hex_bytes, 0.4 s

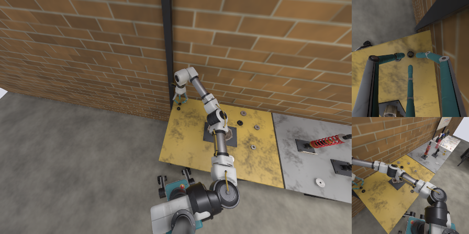R 35 869 587, 0 100 0, 83 0 55, 38, tips 0 -26 200, 22 13 200, -22 13 200. Base. Camera 926, 0 90 44, 100 0 0

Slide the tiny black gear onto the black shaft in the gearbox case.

80280D99A800800800CCB8008297FF7E37E37FF81D7E37FF800800800
